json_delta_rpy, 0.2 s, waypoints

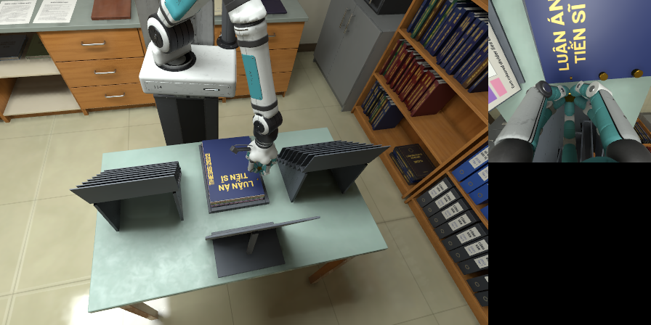R 358 317 148, 2 3 -100, -65 76 1, 15, tips 0 -15 145, 14 -5 145, 9 13 146, -10 13 146, -15 -5 146. Base. Camera 907 184 978, -57 7 -82, 2 100 8

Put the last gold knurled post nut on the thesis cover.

{"arm": {"position": {"x": -3.1, "y": 2.4, "z": -1.9}, "rotation": {"roll": 0.6, "pitch": 0.3, "yaw": 1.5}, "grip": 0.00, "thumb": {"thumb_x": 0.0, "thumb_y": 5.0, "thumb_z": -2.0}, "index": {"index_x": -6.0, "index_y": 4.0, "index_z": -3.0}, "middle": {"middle_x": -3.0, "middle_y": -6.0, "middle_z": -3.0}, "ring": {"ring_x": 3.0, "ring_y": -6.0, "ring_z": -3.0}, "little": {"little_x": 5.0, "little_y": 4.0, "little_z": -3.0}}, "base": {"forward": 0.1, "left": 0.1, "turn_left": 0.0}}
